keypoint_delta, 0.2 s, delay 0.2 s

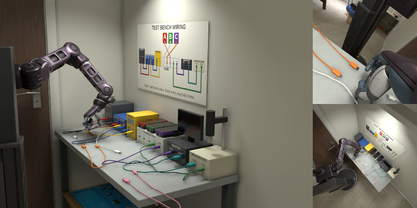R -306 448 1682, 10 98 -15, -83 0 -56, 14, tips 14 21 90, 14 58 92, 5 36 63, -8 34 55, -18 33 50. Base. Camera 523, 0 19 98, 100 0 0

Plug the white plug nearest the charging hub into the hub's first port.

R561481432509496493521496492t500500500i500499500m500500499r500500500l500500500 B500500500
